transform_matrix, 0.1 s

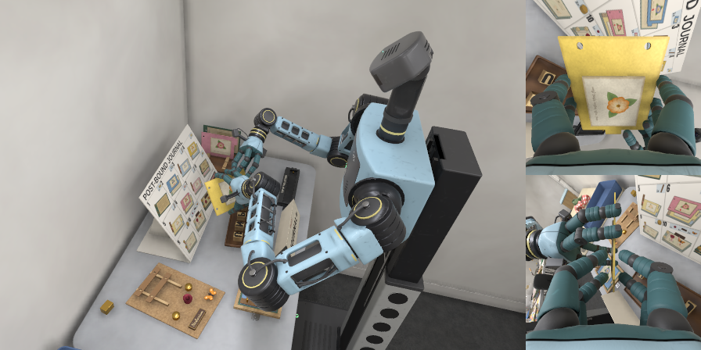R 441 -139 253, 17 86 -47, 57 -48 -67, 13, tips 19 -15 130, 19 15 131, -19 15 131, -19 -15 131. L 461 -72 224, 56 -49 -67, 50 -45 74, 111, tips 19 64 131, 19 -64 131, -19 -63 131, -19 64 131. Base. Camera 254 830 1083, 9 -76 -64, -98 -19 9
right matrix: 0.805 0.568 0.169 0.441 0.156 -0.478 0.864 -0.139 0.572 -0.670 -0.474 0.253; gripper: 0.013; thumb: 0.019 -0.015 0.130; index: 0.019 0.015 0.131; middle: -0.019 0.015 0.131; ring: -0.019 -0.015 0.131
left matrix: 0.662 0.497 0.562 0.461 0.750 -0.448 -0.488 -0.072 0.009 0.744 -0.668 0.224; gripper: 0.111; thumb: 0.019 0.064 0.131; index: 0.019 -0.064 0.131; middle: -0.019 -0.063 0.131; ring: -0.019 0.064 0.131
base: 0.000 0.000 0.000

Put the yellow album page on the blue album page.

right matrix: 0.805 0.568 0.169 0.441 0.156 -0.478 0.864 -0.140 0.572 -0.670 -0.474 0.254; gripper: 0.015; thumb: 0.019 -0.016 0.131; index: 0.019 0.016 0.131; middle: -0.019 0.017 0.131; ring: -0.019 -0.016 0.131
left matrix: 0.662 0.496 0.562 0.461 0.749 -0.448 -0.488 -0.072 0.010 0.744 -0.668 0.224; gripper: 0.097; thumb: 0.019 0.058 0.132; index: 0.019 -0.056 0.133; middle: -0.019 -0.057 0.133; ring: -0.019 0.057 0.133
